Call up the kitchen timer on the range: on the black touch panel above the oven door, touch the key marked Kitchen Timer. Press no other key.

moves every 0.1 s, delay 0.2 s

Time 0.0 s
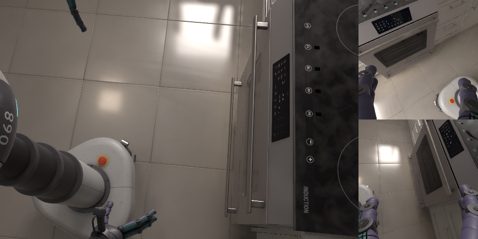C573 R479671257544567560589461477083t500450596i508549597m492549597e468594205 L459655359564567462439514422083t500550596i508451597m492451597e454575368

hold
R500501500 L500501500
R500504500e500504500 L500504500e500504500
R500507500e500508500 L500507500e500508500
R500511500e500511500 L500511500e500511499
R500515500e500515500 L500515500e500515499
R500519500e500519500 L499519500e500519499
R499521500e500522500 L499522500e500522500
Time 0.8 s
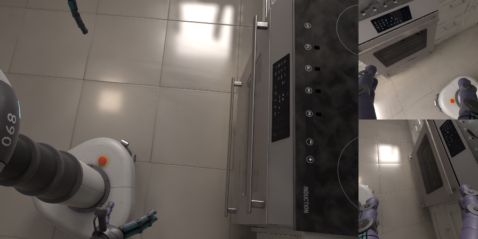C573 R479674257544567560589461477083t500450596i508549597m492549597e468597205 L459658359564567462439514422083t500550596i508451597m492451597e454579368

R499525500e500525500 L500525500e500525502
R500528500e501528500 L500528500e500527504
R500526500e501527500 L500526500e500526503
R500523500e500523500 L500522500e500523501
R500519500e500519500 L500519500e500519499
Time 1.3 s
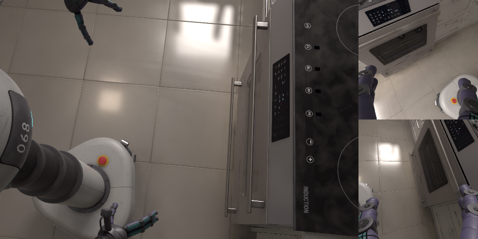C573 R479687257544567560589461477083t500450596i508549597m492549597e468610205 L459670359564567462439514422083t500550596i508451597m492451597e454591369

R500519500e500519500 L500519500e500520499
R500521500e500521500 L500521500e500521500
R500521500e500521500 L500521500e500521500
R500521500e500521500 L499521500e500521500
R499522500e500522500 L499522500e500522500
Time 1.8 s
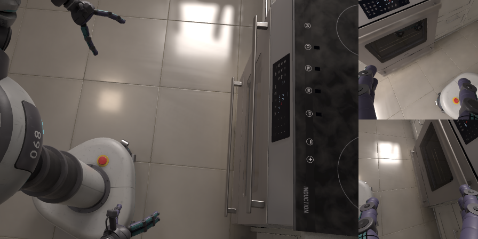C573 R479698257544567560589461477083t500450596i508549597m492549597e469621205 L459682359564567462439514422083t500550596i508451597m492451597e454603369

R499521500e500521500 L500521500e500522499
R500521500e500521500 L500521500e500522500
R500521500e500521500 L500521500e500521500
R500522500e500522500 L500522500e500522501
R500521500e500521500 L500521500e500521500
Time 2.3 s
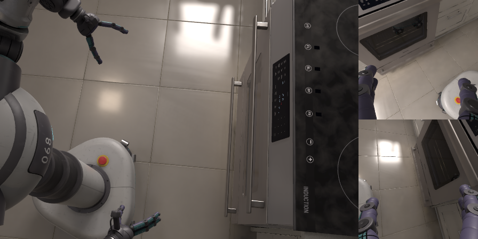C573 R479710257544567560589461477083t500450596i508549597m492549597e469633205 L459693359564567462439514422083t500550596i508451597m492451597e454614369

R500520500e500520500 L500520500e500520499
R500521500e500521500 L500521500e500521499
R500522500e500522500 L500522500e500522500
R500522500e500523500 L500522500e500523501
R500520500e500521500 L499520500e500521500
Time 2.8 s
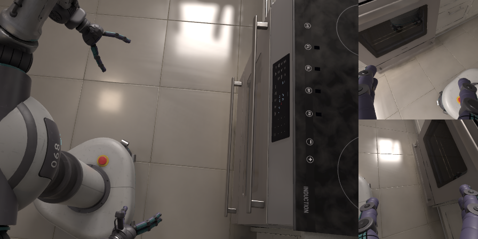C573 R479721257544567560589461477083t500450596i508549597m492549597e469644205 L459705359564567462439514422083t500550596i508451597m492451597e454626369

R500520500e500520500 L499520500e500521500
R499521500e500521500 L500521500e500521500
R499520500e500521500 L500521500e500521500
R500521500e500521500 L500521500e500521500
R500521500e500521500 L500521500e500521500
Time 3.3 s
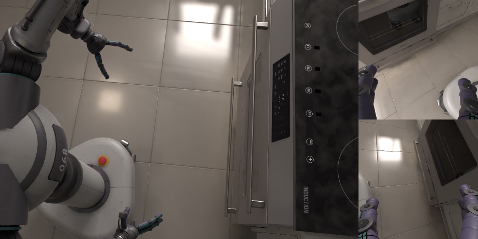C573 R479733257544567560589461477083t500450596i508549597m492549597e469656205 L459716359564567462439514422083t500550596i508451597m492451597e454637369

R500520500e500521500 L500520500e500520499
R500520500e499520500 L500520500e500520499
R500521499e500522500 L500521499e500521499
R500521499e500521500 L500521500e500521499
R500518500e499519499 L500518500e500519498
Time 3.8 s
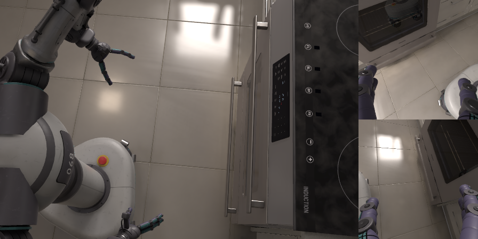C573 R479744257544567560589461477083t500450596i508549597m492549597e469667205 L459728359564567462439514422083t500550596i508451597m492451597e454648369

R500515500e499515499 L500514500e500515496
R500511500e499511500 L499510500e500511497
R500507500e500507500 L500507500
L500503500
hold
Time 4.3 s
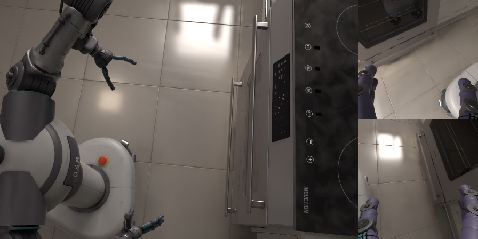C573 R479753257544567560589461477083t500450596i508549597m492549597e468676205 L459736359564567462439514422083t500550596i508451597m492451597e454657367

hold
hold
Lt500496502i500502501m500502501
Lt500477507i500511504m500511504
Lt500455505i500525507m500525507
Lt500439494i500534506m500534506
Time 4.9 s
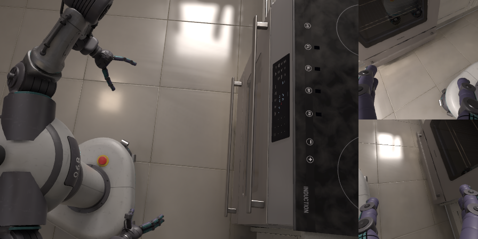C573 R479753257544567560589461477083t500450596i508549597m492549597e468676205 L459737359564567462439514422079t500544599i508453598m492453598e454658368

Lt500446486i500532503m500532503
Li500521500m500521500
hold
Lt500495497i500508498m500508498
Lt500497498i500510494m500510494
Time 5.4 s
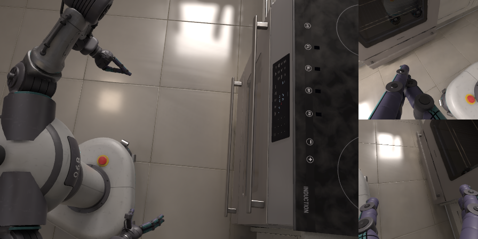C573 R479753257544567560589461477083t500450596i508549597m492549597e468676205 L459737359564567462439514422000t500487595i508485604m492485604e454658368

Lt500504500i500510483m500510483
Lt500510501i500509471m500509471
Lt500511501i500503472m500503472
Lt500511502
Li500498488m500498488
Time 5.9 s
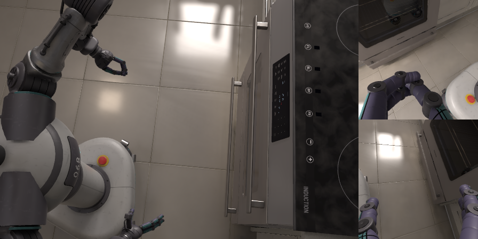C573 R479753257544567560589461477083t500450596i508549597m492549597e468676205 L459737359564567462439514422000t500487592i508496586m492496586e454658368

Lt500516508
hold
L505499499500499499500t500517511i500501492m500501492
L515497497500498499500i500500496m500500496
L528494495500496497500
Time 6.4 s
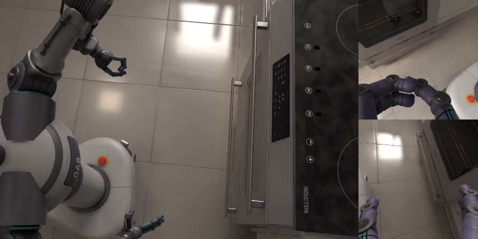C573 R479753257544567560589461477083t500450596i508549597m492549597e468676205 L459737359564567462439514422000t500494593i508493574m492493574e454658368

L540491493501494496500t500502501i500500499m500500499
L549490491501492495500
L552489490500492495500
L553488490500492495500
L553488489501492494500
